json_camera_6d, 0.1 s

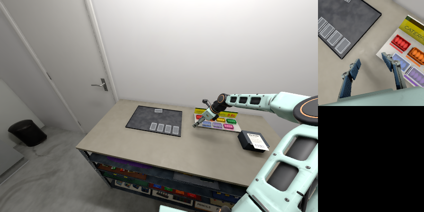R 296 125 805, -27 56 79, 73 -42 54, 78. Base. Camera 665, 0 -80 -60
{"arm": {"position": [0.296, 0.125, 0.805], "rotation": [-0.632, -0.717, 0.295, 0.728, -0.418, 0.543], "gripper": 0.078}, "base": [0.000, 0.000, 0.000]}

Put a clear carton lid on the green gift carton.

{"arm": {"position": [0.225, 0.129, 0.801], "rotation": [-0.773, -0.620, 0.133, 0.526, -0.511, 0.680], "gripper": 0.078}, "base": [0.000, 0.000, 0.000]}
